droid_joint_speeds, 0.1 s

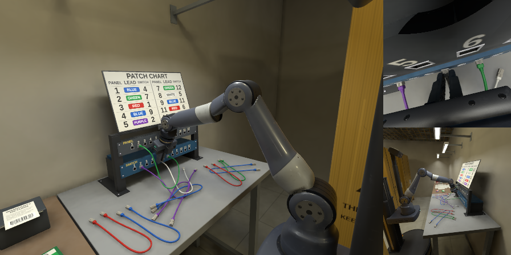R joints -6 41 64 -4 49 8, 690 52 941, 45 0 -89, -2 -100 0, 10. Torso joints 404. Base. Camera -25 585 1298, 66 -71 -22, -74 -68 -3

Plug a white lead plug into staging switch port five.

[0.00, 0.00, 0.02, 0.00, -0.01, 0.00, 1.00, 0.000, 0.000, 0.000, 0.00]
